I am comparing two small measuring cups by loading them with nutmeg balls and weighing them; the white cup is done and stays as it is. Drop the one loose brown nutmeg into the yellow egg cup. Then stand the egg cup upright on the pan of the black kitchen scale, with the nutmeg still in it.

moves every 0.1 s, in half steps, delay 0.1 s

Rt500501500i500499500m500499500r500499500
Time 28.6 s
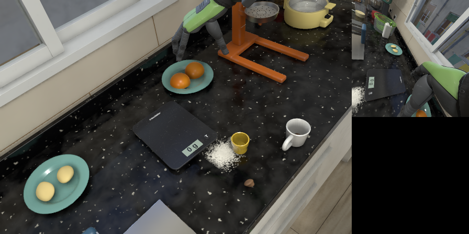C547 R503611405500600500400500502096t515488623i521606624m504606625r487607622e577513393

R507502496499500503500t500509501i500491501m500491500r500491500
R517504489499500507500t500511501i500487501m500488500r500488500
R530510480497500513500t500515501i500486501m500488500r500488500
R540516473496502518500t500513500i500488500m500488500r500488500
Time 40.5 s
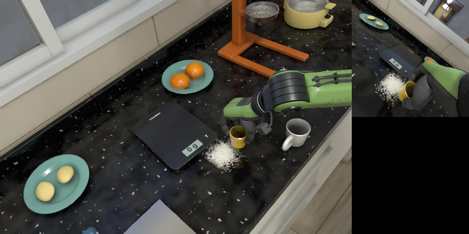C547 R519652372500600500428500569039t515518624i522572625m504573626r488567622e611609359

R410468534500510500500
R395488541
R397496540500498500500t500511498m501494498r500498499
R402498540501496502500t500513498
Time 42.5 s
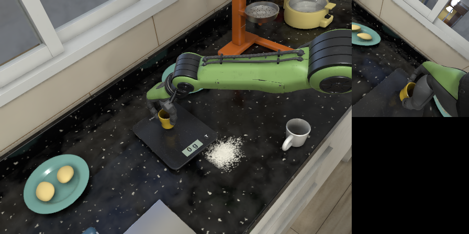C547 R472653391500600500423500564039t515518624i521570626m504573625r488566621e560589353

R499516498500498500500
R500514500500498500500
R500512500
R500508500500498500500
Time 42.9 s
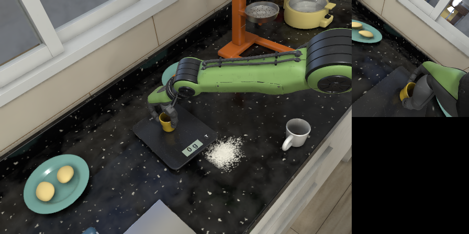C547 R472656391500600500423500563039t515518624i521570626m504573625r488566621e559587353

R499504498
hold
hold
Rr500500501
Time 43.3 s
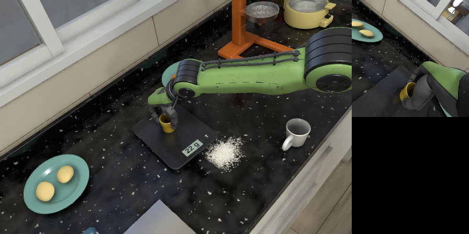C547 R472657391500600500422500563039t515518624i521570626m504573625r488566621e558587353

hold
Rt499507499i500498499m500496499
Rt500502500i500499500m500498500r500499499
Rt500499500i500501500m500501500r500500499
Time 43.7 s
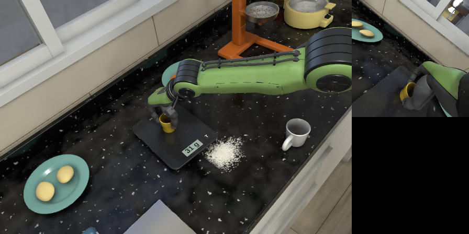C547 R472657391500600500422500563039t515518624i522571625m504573625r488567622e558587353

Rt500498500i500502500m500502500r500502499
Rt500497500i500504500m500504500r500504500
R500500500t500496500i500505500m500504500r500505500
Rt500490500i500514500m500511500r500513501
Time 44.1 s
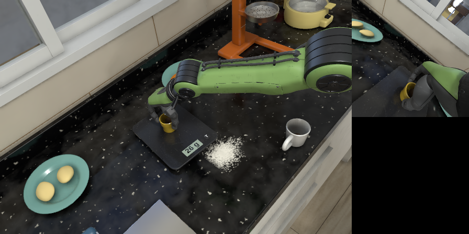C547 R472657391500600500422500563046t515515625i522574626m503577625r488570621e558587353

Rt500492500r500513501
Rr500513500
Rt500499500
R500498500
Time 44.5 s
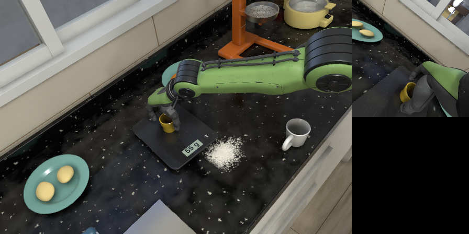C547 R472657391500600500422500563064t515507625i522586626m503586625r488586622e558587353

R500490500i499500500
R500478500500502500500
R502464499500504500500
R502452499499506498500
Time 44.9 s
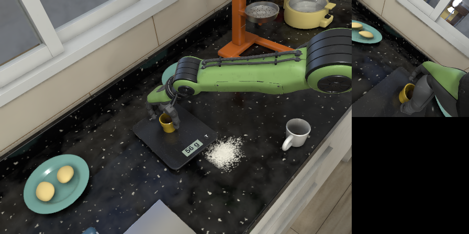C547 R472653391500600500423500564064t515507625i521586626m503586625r488587622e560588353

R506444495499508498500
R512444489500508500500
R521450483500506500500
R528458479500506500500
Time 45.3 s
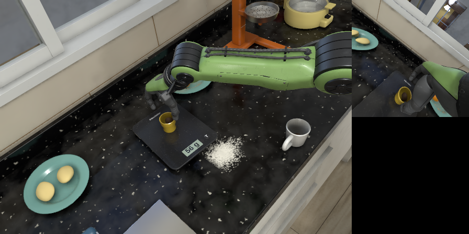C547 R475642389500600500426500568064t515507625i521586626m503586625r488587622e565592355

R529468477
R527476478
R520484481499502498500
R515488486
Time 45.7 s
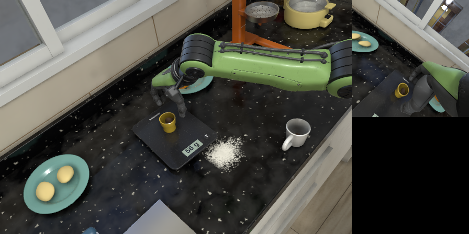C547 R480636385500600500428500569064t515507625i521586626m503586625r488587622e571596356

hold
R503498496
hold
hold
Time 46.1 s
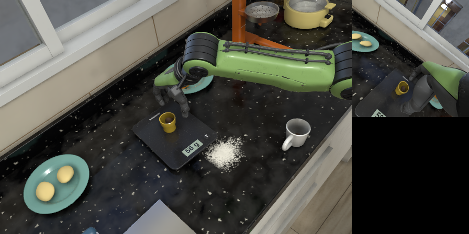C547 R481635384501600500428500570064t515507625i521586626m503586625r488587622e572597356

hold
hold
hold
hold
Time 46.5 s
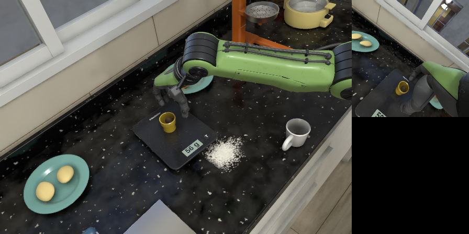C547 R481636384501600500428500570064t515507625i521586626m503586625r488587622e571597355

hold
hold
hold
hold
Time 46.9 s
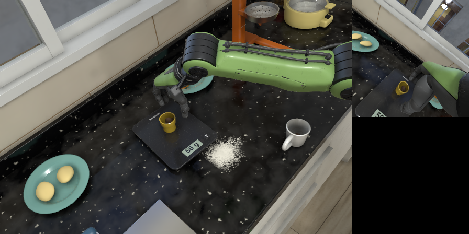C547 R481636384501600500428501570064t515507625i521586626m503586625r488587622e571597355

done
